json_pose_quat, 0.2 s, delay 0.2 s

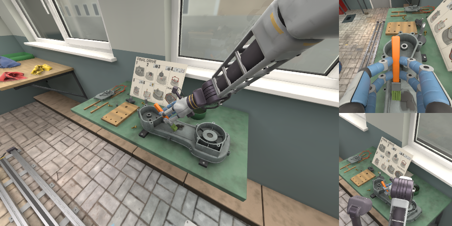R 674 452 135, -9 76 -65, 100 8 -5, 9, tips 19 -11 146, 18 14 146, -18 13 145, -18 -11 145. Base. Head 29 39. Camera 313 231 491, 68 37 -63, 48 -88 0
{"arm": {"position": [0.674, 0.452, 0.135], "rotation": [0.322, -0.623, -0.659, -0.270], "gripper": 0.009, "thumb": [0.019, -0.011, 0.146], "index": [0.018, 0.014, 0.146], "middle": [-0.018, 0.013, 0.145], "ring": [-0.018, -0.011, 0.145]}, "base": [0.000, 0.000, 0.000], "head": [0.497, 0.682]}

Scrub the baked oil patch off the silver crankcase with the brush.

{"arm": {"position": [0.683, 0.422, 0.134], "rotation": [0.326, -0.622, -0.658, -0.273], "gripper": 0.000, "thumb": [0.018, 0.018, 0.128], "index": [0.018, -0.030, 0.114], "middle": [-0.018, -0.029, 0.115], "ring": [-0.018, 0.028, 0.119]}}
